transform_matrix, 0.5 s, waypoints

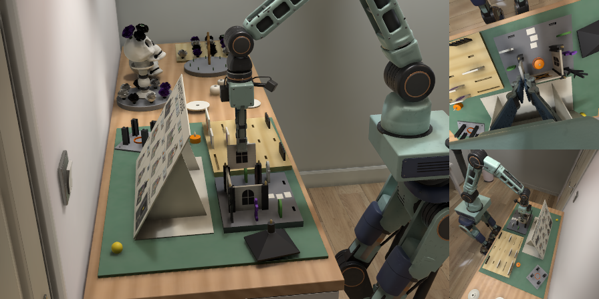R 490 55 161, 0 1 -100, -2 100 1, 4. Base. Camera 637 1653 918, -6 -90 -43, -100 8 -4
matrix: -1.000 -0.022 0.001 0.490 -0.022 1.000 0.009 0.055 -0.001 0.009 -1.000 0.161; gripper: 0.004
base: 0.000 0.000 0.000

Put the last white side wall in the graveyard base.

matrix: -1.000 -0.022 0.003 0.490 -0.022 1.000 0.007 0.055 -0.003 0.007 -1.000 0.153; gripper: 0.000
